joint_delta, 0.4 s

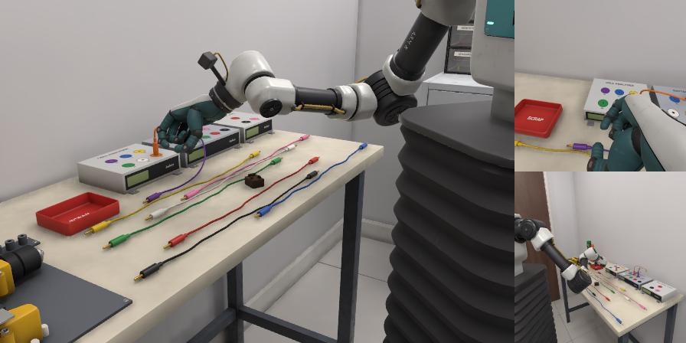R joints -7 40 115 8 -61 90, 479 -408 91, 49 28 -83, 54 -84 3, 10, tips 17 29 107, 17 65 108, 6 43 74, -10 40 66, -21 39 60. Torso joints 362. Base. Camera 578 567 390, -26 -91 -33, -96 28 -1

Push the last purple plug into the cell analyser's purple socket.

R495506501502505506500t500500500i501499500m500500500r500500500l500500499 B512512509
